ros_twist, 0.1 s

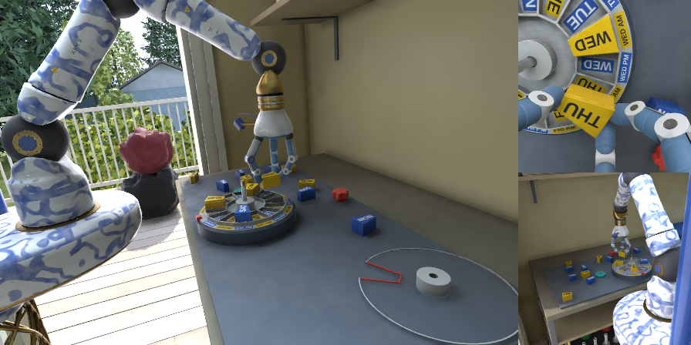R 479 -246 107, -2 2 -100, 99 -13 -2, 32, tips 0 -46 146, 10 7 146, -10 7 145. Base. Camera 44 -768 318, 57 77 -29, 78 -62 -10

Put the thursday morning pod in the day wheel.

twist: {linear: {x: -0.001, y: -0.001, z: -0.065}, angular: {x: 0.00, y: 0.00, z: 0.00}}
gripper: {position: 0.017}
thumb: {thumb_x: 0.000, thumb_y: 0.000, thumb_z: 0.000}
index: {index_x: 0.000, index_y: 0.000, index_z: 0.000}
middle: {middle_x: 0.000, middle_y: 0.000, middle_z: 0.000}
cmd_vel: {linear: {x: 0.000, y: 0.000}, angular: {z: 0.00}}
